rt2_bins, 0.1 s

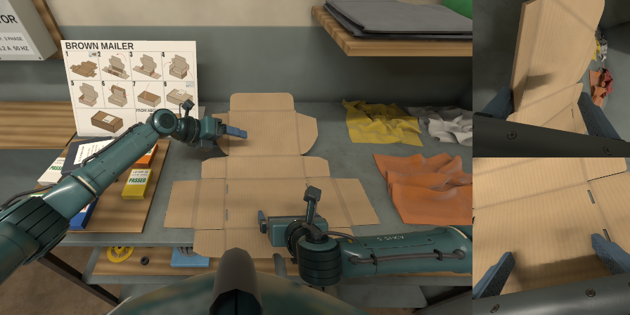R 396 -120 18, 75 3 -67, 4 -100 0, 110. L 604 10 82, 32 -80 -51, -34 -60 72, 80. Base. Head 0 46. Camera 109 1 515, 70 0 -72, 0 -100 0

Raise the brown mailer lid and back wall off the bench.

0 128 128 128 128 128 128 0 113 130 134 127 112 107 70 128 128 128 128 128
